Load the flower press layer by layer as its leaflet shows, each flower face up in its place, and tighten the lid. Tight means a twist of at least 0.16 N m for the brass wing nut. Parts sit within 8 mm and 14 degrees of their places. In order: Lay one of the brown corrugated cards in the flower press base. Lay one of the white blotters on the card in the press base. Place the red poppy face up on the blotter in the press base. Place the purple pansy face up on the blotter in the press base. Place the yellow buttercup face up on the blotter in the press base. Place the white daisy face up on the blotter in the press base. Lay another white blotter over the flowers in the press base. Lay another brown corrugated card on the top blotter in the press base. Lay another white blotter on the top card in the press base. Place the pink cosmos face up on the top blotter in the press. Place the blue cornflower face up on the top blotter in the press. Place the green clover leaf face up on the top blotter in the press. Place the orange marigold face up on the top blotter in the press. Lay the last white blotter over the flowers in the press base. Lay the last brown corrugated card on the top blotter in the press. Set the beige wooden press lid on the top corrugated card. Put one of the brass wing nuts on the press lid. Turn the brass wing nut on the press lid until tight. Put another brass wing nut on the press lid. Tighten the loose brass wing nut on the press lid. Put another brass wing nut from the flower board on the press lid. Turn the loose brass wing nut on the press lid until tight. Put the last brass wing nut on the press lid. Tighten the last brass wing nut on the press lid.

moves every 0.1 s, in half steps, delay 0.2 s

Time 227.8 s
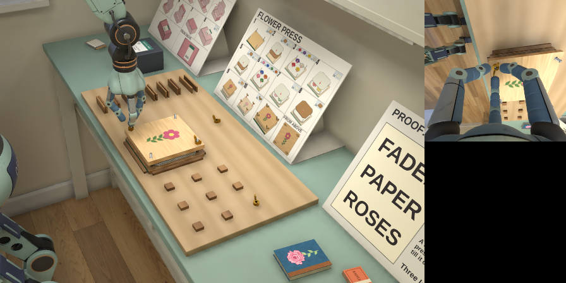C536 R452681527500600500600500507020t500482646i515509647m484509646e408546509

R498500499500384500500
R498500499500386500500
R496500500500384500500
R496500498500386500500
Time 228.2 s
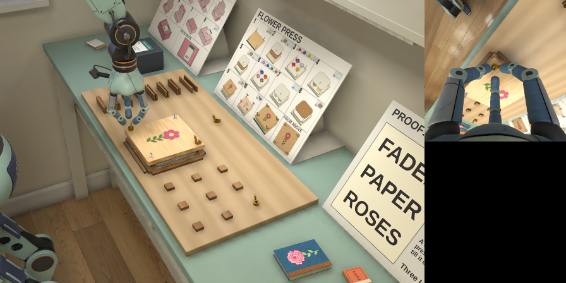C536 R452681527500600500559500581020t500482646i515509647m484509646e408546509

R497500496502386501500
R497500496502386501500
R496500495501386498500
R497500494501386498500
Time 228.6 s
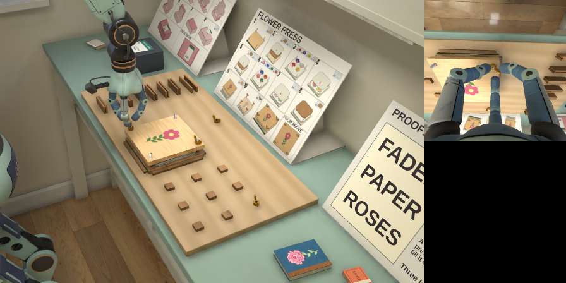C536 R451681526499600500478499597020t500482646i515509647m484509646e408546509

R501504494500386500500
R504510493500390500500
R506516494501406498500
R505518496501428498500
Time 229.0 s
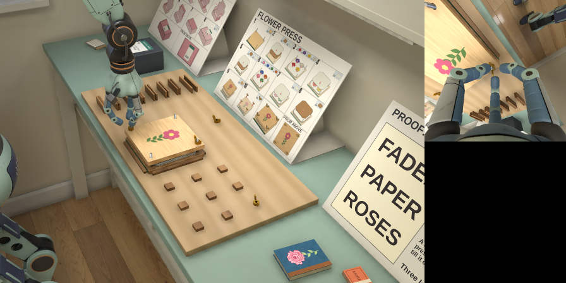C536 R451682525499600500412499547020t500482646i515509647m484509646e409546509

R501512498500458500500
hold
R500500500
hold
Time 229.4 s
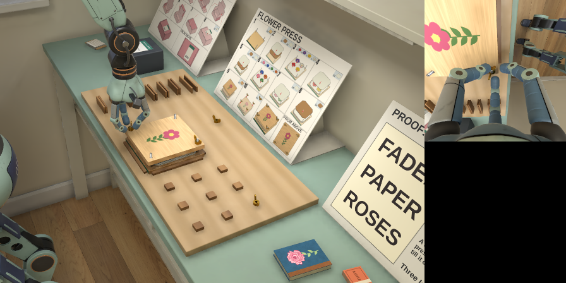C536 R452685524500600500400500504020t500482646i515509647m484509646e411548509

R500500500500506500500
R499504502500528500500
R496506503500556500500
R495504504500584500500
